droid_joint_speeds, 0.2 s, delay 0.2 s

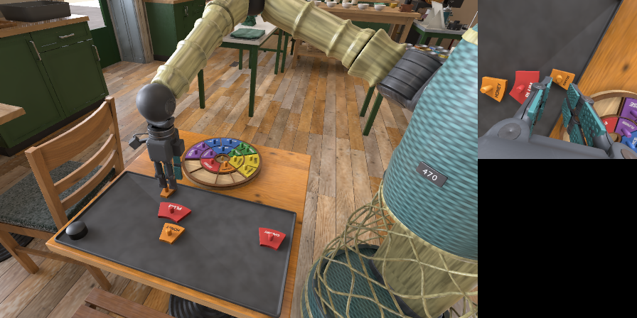R joints 123 51 43 106 -75 -66 -106, 721 -334 819, 0 0 -100, -51 -86 0, 30. Torso joints 528. Base. Camera 742 229 1299, -30 -74 -61, -93 36 3

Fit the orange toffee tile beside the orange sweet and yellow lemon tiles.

[-0.01, -0.01, 0.00, -0.01, 0.00, 0.01, -0.01, 0.73, 0.000, 0.000, 0.000, 0.00]
